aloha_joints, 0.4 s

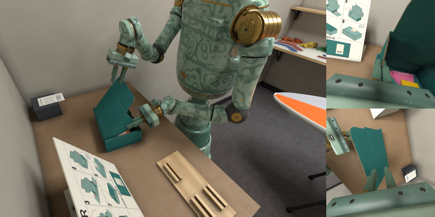R joints 41 -14 -34 94 68 -157 11, 481 16 1051, 32 2 -95, 94 7 32, 22. L joints 3 16 -44 96 -51 -59 104, 468 139 894, 97 11 -23, 12 -99 3, 2. Torso joints 422. Base. Camera 585 665 1422, -36 -69 -62, -91 40 8
[0.048, 0.285, -0.768, 1.682, -0.888, -1.027, 1.812, 0.02, 0.711, -0.250, -0.601, 1.639, 1.188, -2.749, 0.189, 0.20, 0.422, 0.000, 0.000, 0.000]

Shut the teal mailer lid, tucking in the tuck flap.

[0.049, 0.283, -0.768, 1.678, -0.898, -1.027, 1.823, 0.00, 0.824, -0.231, -0.618, 1.455, 1.302, -2.691, 0.199, 0.20, 0.422, 0.000, 0.000, 0.000]
